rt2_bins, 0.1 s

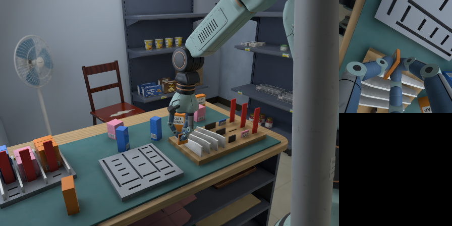R 387 91 981, 2 9 -100, 100 -6 1, 1, tips 0 -12 147, 6 4 146, -6 4 146. Base. Camera -195 536 1378, 76 -52 -40, -57 -82 -3

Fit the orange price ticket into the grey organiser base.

0 126 147 128 130 129 128 246 128 128 128 129 127 129 128 128 129 128 128 128
